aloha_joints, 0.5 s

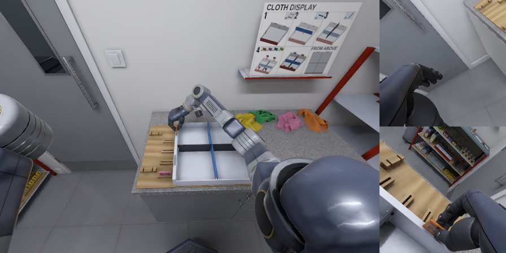R joints 33 63 -50 50 82 -82 -70, 616 -208 110, 4 7 -100, 30 95 7, 0, tips 14 41 124, 21 54 125, 6 52 125, -10 43 56, -22 42 51. L joints -7 108 85 114 -78 -109 -123, 357 383 263, 0 0 -100, -94 34 0, 96, tips 15 12 123, 21 -106 124, 4 -106 125, -13 -107 122, -28 -104 102. Torso joints 650. Base. Head -26 44. Camera 108 -36 645, 64 -32 -70, -44 -90 0
[-0.115, 1.884, 1.479, 1.990, -1.367, -1.911, -2.145, 1.00, 0.015, 0.012, 0.123, 0.021, -0.106, 0.124, 0.004, -0.106, 0.125, -0.013, -0.107, 0.122, -0.028, -0.104, 0.102, 0.572, 1.100, -0.871, 0.866, 1.427, -1.435, -1.216, 0.00, 0.014, 0.041, 0.124, 0.021, 0.054, 0.125, 0.006, 0.052, 0.125, -0.010, 0.043, 0.056, -0.022, 0.042, 0.051, 0.650, 0.000, 0.000, 0.000, -0.459, 0.772]

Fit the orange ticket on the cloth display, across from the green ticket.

[-0.115, 1.885, 1.478, 1.991, -1.368, -1.912, -2.146, 1.00, 0.015, 0.012, 0.123, 0.021, -0.106, 0.124, 0.004, -0.106, 0.125, -0.013, -0.107, 0.122, -0.028, -0.104, 0.102, 0.570, 1.103, -0.865, 0.864, 1.429, -1.443, -1.210, 0.00, 0.012, 0.076, 0.105, 0.019, 0.034, 0.116, 0.005, 0.036, 0.115, -0.010, 0.043, 0.056, -0.022, 0.042, 0.051, 0.650, 0.000, 0.000, 0.000, -0.459, 0.772]
